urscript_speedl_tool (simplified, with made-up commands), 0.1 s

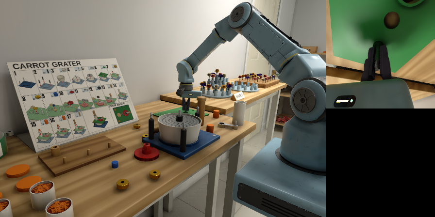R 112 296 1042, -1 100 -8, -98 0 19, 9. Camera 328, 0 28 96, 100 -2 0

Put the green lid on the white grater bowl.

speedl(in_tool([0.034, -0.002, -0.196, 0.00, 0.00, 0.00]), a=5)
rq_move(253)
